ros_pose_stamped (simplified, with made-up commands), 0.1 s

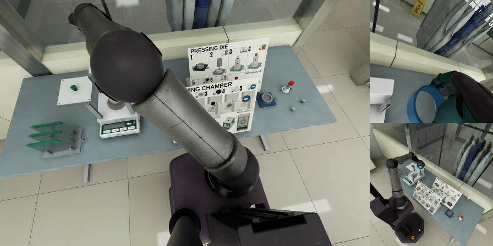R 597 291 339, -1 0 -100, 87 -49 -1, 73, tips 15 2 124, 23 90 125, 7 90 125, -10 43 56, -22 42 51. Base. Camera 3 147 846, 42 -7 -91, -16 -99 0
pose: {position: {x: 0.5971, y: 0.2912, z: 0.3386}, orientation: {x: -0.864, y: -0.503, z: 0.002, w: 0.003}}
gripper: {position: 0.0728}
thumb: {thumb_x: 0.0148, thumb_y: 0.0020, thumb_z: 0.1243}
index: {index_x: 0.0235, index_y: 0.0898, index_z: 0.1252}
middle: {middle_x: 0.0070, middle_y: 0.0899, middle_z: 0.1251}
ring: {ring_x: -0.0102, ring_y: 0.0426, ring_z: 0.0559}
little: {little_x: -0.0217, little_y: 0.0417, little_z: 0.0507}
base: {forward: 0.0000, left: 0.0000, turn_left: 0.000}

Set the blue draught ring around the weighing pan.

pose: {position: {x: 0.5966, y: 0.2910, z: 0.3393}, orientation: {x: -0.864, y: -0.503, z: 0.002, w: 0.003}}
gripper: {position: 0.0584}
thumb: {thumb_x: 0.0149, thumb_y: 0.0156, thumb_z: 0.1244}
index: {index_x: 0.0232, index_y: 0.0837, index_z: 0.1259}
middle: {middle_x: 0.0072, middle_y: 0.0834, middle_z: 0.1244}
ring: {ring_x: -0.0106, ring_y: 0.0422, ring_z: 0.0557}
little: {little_x: -0.0213, little_y: 0.0417, little_z: 0.0506}
base: {forward: -0.0144, left: 0.0462, turn_left: -0.002}
